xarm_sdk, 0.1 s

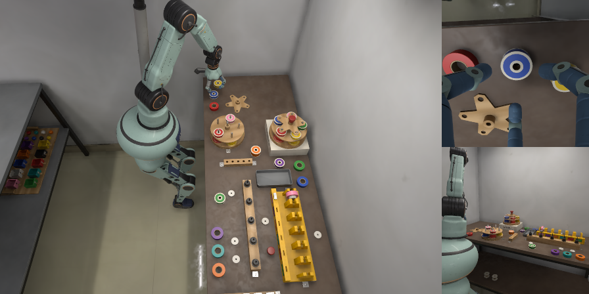R 264 251 76, 0 -1 -100, 54 84 -1, 62, tips 0 -39 146, 34 19 146, -33 19 146. Base. Camera 242 -947 1290, 3 54 -84, 100 -5 0
arm.set_servo_cartesian([263.6, 250.7, 75.9, -179.3, 0.2, 147.0])
arm.set_gripper_position(369)
arm.move_thumb(0.0, -39.3, 146.2)
arm.move_index(33.8, 19.5, 146.4)
arm.move_middle(-33.3, 19.0, 146.2)
base.move(0.0, 0.0, 0.0)

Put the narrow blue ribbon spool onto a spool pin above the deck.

arm.set_servo_cartesian([263.7, 250.7, 70.9, -179.4, 0.2, 147.0])
arm.set_gripper_position(370)
arm.move_thumb(0.0, -39.4, 146.2)
arm.move_index(33.5, 20.0, 146.4)
arm.move_middle(-32.8, 19.1, 146.2)
base.move(0.1, 0.1, 0.0)
